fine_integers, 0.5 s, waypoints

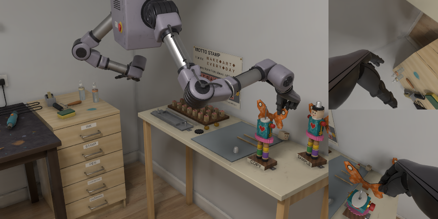R 482 -400 1049, -7 24 -97, 95 31 1, 0, tips 15 42 124, 21 54 125, 5 53 125, -12 42 56, -28 40 51. L 22 483 1012, -69 59 -42, -71 -66 24, 96, tips 15 12 123, 26 -105 124, 5 -106 125, -16 -106 122, -40 -102 103. Base. Camera -437 -1610 1643, 30 88 -37, 94 -33 -3
48246,-39983,104932,-17184,-23745,-2270,0,1478,4210,12426,2106,5432,12526,500,5276,12524,-1169,4198,5596,-2765,3973,5128,2235,48321,101190,-21821,11620,15334,9600,1504,1197,12309,2592,-10543,12444,500,-10619,12530,-1611,-10632,12169,-3972,-10203,10318,0,0,0

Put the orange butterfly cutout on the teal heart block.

47602,-40893,105313,-17117,-23771,-2359,0,1873,6911,11123,2006,4030,11925,500,3910,11835,-1150,4161,5668,-2732,3942,5204,2269,48363,101193,-21790,11614,15344,9600,1501,1195,12309,2592,-10541,12444,500,-10617,12530,-1611,-10632,12169,-3972,-10201,10319,3,15,3
